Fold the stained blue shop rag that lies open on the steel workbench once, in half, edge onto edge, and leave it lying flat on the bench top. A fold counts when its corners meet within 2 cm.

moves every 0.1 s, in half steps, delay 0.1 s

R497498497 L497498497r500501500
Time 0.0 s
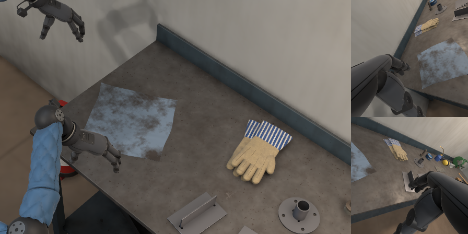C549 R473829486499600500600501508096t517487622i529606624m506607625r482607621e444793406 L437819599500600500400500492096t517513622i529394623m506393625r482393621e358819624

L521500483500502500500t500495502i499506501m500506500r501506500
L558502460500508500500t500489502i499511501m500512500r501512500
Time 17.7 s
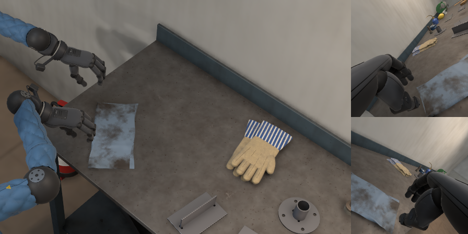C549 R459852528534594504594466496037t517520624i526573625m506573624r485574621e443812452 L462852582534594494406534501037t517480623i526426624m506427625r485427621e355828624

done
